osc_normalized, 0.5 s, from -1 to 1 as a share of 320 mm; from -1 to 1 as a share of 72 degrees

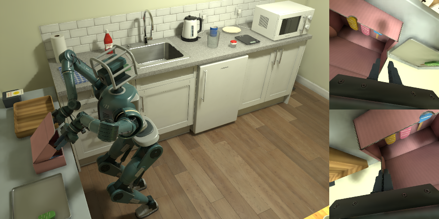R 462 -56 954, 85 -6 -52, 15 98 12, 2. L 433 160 966, 78 1 -62, -12 98 -14, 22. Base. Camera 390 1397 2000, -35 -73 -59, -90 44 0

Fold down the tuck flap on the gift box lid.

[0.000, 0.000, 0.000, 0.000, 0.000, 0.000, 1.00, -0.034, 0.121, 0.031, -0.301, 0.290, 0.011, 0.45, 0.000, 0.000, 0.000]
